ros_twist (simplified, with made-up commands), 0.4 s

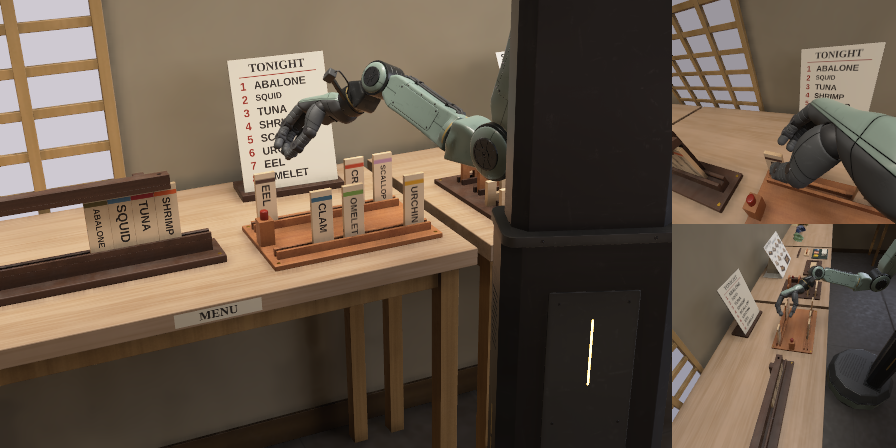R 503 473 189, -21 64 -74, 92 38 6, 32, tips 20 30 148, 27 82 150, 5 81 150, -16 82 145. Camera -1300 333 757, 92 2 -38, 1 -100 -4

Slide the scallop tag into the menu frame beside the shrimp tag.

twist: {linear: {x: 0.117, y: -0.205, z: -0.006}, angular: {x: 0.01, y: 0.02, z: 0.00}}
gripper: {position: 0.033}
thumb: {thumb_x: 0.000, thumb_y: 0.000, thumb_z: 0.000}
index: {index_x: 0.000, index_y: 0.000, index_z: 0.000}
middle: {middle_x: 0.000, middle_y: 0.000, middle_z: 0.000}
ring: {ring_x: 0.000, ring_y: 0.000, ring_z: 0.000}
